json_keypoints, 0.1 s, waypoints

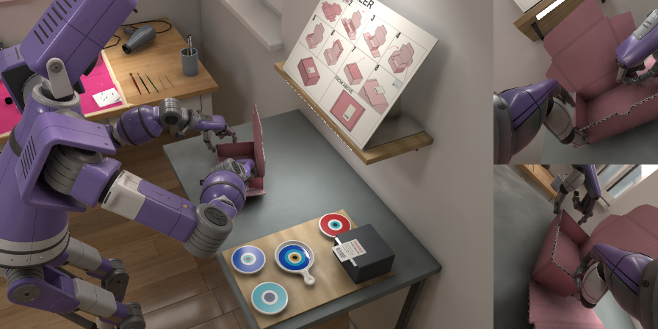R 541 -32 815, 33 -1 -95, 58 80 19, 0, tips 16 42 105, 19 56 108, 6 46 60, -10 43 56. L 535 136 861, 31 -6 -95, -93 19 -32, 41, tips 15 -8 124, 15 -84 125, 6 -44 74, -10 -40 66. Base. Camera 45 -1029 1891, 33 67 -66, 90 -44 0
{"right": {"points": [502.2, -30.8, 928.4, 535.6, -40.2, 813.2, 547.1, -24.3, 816.9], "thumb": [16.0, 41.7, 105.4], "index": [19.2, 55.9, 108.0], "middle": [6.3, 45.8, 59.8], "ring": [-10.0, 43.3, 56.0]}, "left": {"points": [497.6, 143.6, 974.5, 506.8, 141.7, 851.1, 563.1, 130.2, 870.3], "thumb": [14.8, -8.2, 124.4], "index": [14.5, -83.9, 125.0], "middle": [5.9, -43.6, 73.9], "ring": [-10.2, -40.0, 65.6]}, "base": [0.0, 0.0, 0.000]}

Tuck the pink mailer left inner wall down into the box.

{"right": {"points": [503.4, -33.1, 913.3, 533.5, -43.0, 797.1, 545.0, -26.9, 800.5], "thumb": [19.8, 56.3, 96.2], "index": [21.5, 43.1, 98.0], "middle": [6.3, 45.2, 63.5], "ring": [-10.0, 42.1, 57.3]}, "left": {"points": [501.8, 143.6, 967.2, 517.2, 140.3, 846.5, 555.2, 132.4, 858.4], "thumb": [15.8, -26.2, 122.5], "index": [16.6, -64.9, 123.0], "middle": [6.7, -43.5, 71.3], "ring": [-10.2, -40.0, 63.0]}}
